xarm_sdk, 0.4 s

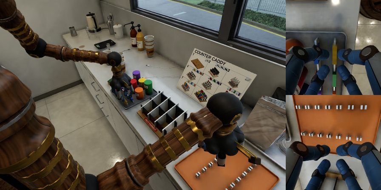R 550 -330 1056, 25 2 -97, -68 71 -16, 25, tips 0 -23 179, 22 0 178, 0 22 178, -23 0 178. L 460 308 932, 4 0 -100, -70 -71 -3, 31, tips 0 25 179, 25 0 179, 0 -25 179, -25 0 179. Base. Camera 174 -486 1641, 36 67 -65, 84 -54 -9
right.set_servo_cartesian([549.7, -329.9, 1056.1, -170.4, 11.2, -134.3])
right.set_gripper_position(109)
right.move_thumb(0.0, -22.9, 178.7)
right.move_index(22.1, -0.5, 178.4)
right.move_middle(0.1, 21.8, 178.5)
right.move_ring(-22.6, 0.2, 178.3)
left.set_servo_cartesian([460.4, 307.9, 932.4, -178.3, -1.6, -44.9])
left.set_gripper_position(134)
left.move_thumb(0.0, 25.5, 179.1)
left.move_index(25.2, 0.2, 178.6)
left.move_middle(0.0, -24.9, 178.7)
left.move_ring(-25.4, 0.2, 178.6)
base.move(0.0, 0.0, 0.0)

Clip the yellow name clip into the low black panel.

right.set_servo_cartesian([549.3, -329.9, 1056.3, -170.4, 11.2, -134.3])
right.set_gripper_position(108)
right.move_thumb(0.0, -23.0, 178.4)
right.move_index(22.2, -0.4, 178.4)
right.move_middle(0.1, 22.3, 178.4)
right.move_ring(-22.5, 0.2, 178.3)
left.set_servo_cartesian([460.6, 307.2, 930.9, -178.3, -1.7, -44.8])
left.set_gripper_position(137)
left.move_thumb(0.0, 25.7, 179.1)
left.move_index(25.8, 0.0, 178.8)
left.move_middle(0.0, -25.6, 178.9)
left.move_ring(-26.0, 0.0, 178.8)
base.move(0.1, 0.1, 0.0)
